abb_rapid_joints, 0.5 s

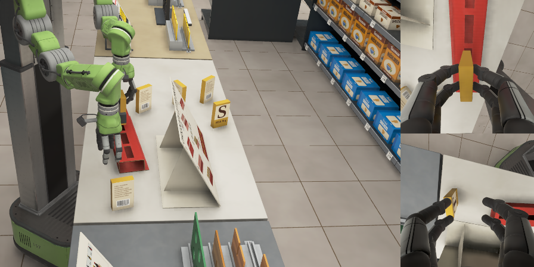R joints 20 2 52 57 123 144 -37, 511 -354 985, 0 -1 -100, -76 65 -1, 55, tips 19 -36 147, 18 35 146, -18 36 147, -18 -35 147. L joints -43 -38 84 59 130 134 -141, 332 -38 970, 0 -1 -100, -70 -71 0, 16, tips 19 14 147, 18 -18 147, -18 -17 146, -18 15 146. Torso joints 808. Base. Camera 1236 -1315 1864, -34 76 -55, 88 46 9
T_ROB_R: MoveAbsJ [20.3,2.1,52.3,56.8,122.6,144.4,-36.8], vmax, fine, tool0;
T_ROB_R: g_MoveTo 54.9;
T_ROB_R: Set_thumb [18.8,-35.8,147.0];
T_ROB_R: Set_index [18.4,35.1,146.4];
T_ROB_R: Set_middle [-18.4,35.7,146.7];
T_ROB_R: Set_ring [-18.4,-35.1,146.9];
T_ROB_L: MoveAbsJ [-43.3,-37.6,84.3,59.1,130.3,134.1,-141.3], vmax, fine, tool0;
T_ROB_L: g_MoveTo 15.5;
T_ROB_L: Set_thumb [18.7,13.6,146.9];
T_ROB_L: Set_index [18.4,-18.0,146.6];
T_ROB_L: Set_middle [-18.4,-17.1,146.3];
T_ROB_L: Set_ring [-18.4,14.7,145.9];
Set_torso [807.7];
Set_base [0.0,0.0,0.0];

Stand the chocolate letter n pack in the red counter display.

T_ROB_R: MoveAbsJ [20.2,1.4,53.0,57.1,122.2,144.8,-37.0], vmax, fine, tool0;
T_ROB_R: g_MoveTo 55.3;
T_ROB_R: Set_thumb [18.8,-36.0,147.0];
T_ROB_R: Set_index [18.4,35.8,147.0];
T_ROB_R: Set_middle [-18.4,36.0,146.8];
T_ROB_R: Set_ring [-18.4,-35.1,147.0];
T_ROB_L: MoveAbsJ [-43.3,-38.3,84.6,59.7,130.3,134.2,-141.3], vmax, fine, tool0;
T_ROB_L: g_MoveTo 0.6;
T_ROB_L: Set_thumb [18.6,-5.6,138.1];
T_ROB_L: Set_index [18.4,9.1,134.8];
T_ROB_L: Set_middle [-18.4,7.9,134.8];
T_ROB_L: Set_ring [-18.4,-8.3,134.8];
Set_base [-1.0,1.3,0.0];
